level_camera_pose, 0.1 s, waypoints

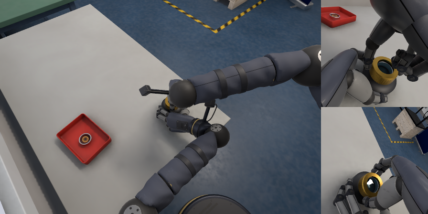R 61 545 352, 0 100 0, 9 0 100, 58, tips 15 10 125, 24 83 125, 6 83 125, -9 40 59, -21 40 54. L 64 586 342, -8 59 80, 99 0 10, 78, tips 15 -1 124, 24 -95 125, 6 -94 125, -10 -43 56, -22 -42 51. Camera 1458, 2 86 51, 100 -3 0
R515636338500600500509500600058t500500500i500500500m500500500r500500500l500500500 L516646336492559580599500510078t500500500i500500500m500500500r500500500l500500500

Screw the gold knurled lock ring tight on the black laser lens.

R516636338500600500462500593066t500495500i500503500m500503500r500500502l500500502 L516646336492559580599500510064t501454492i498526499m499522497r499500500l501501501
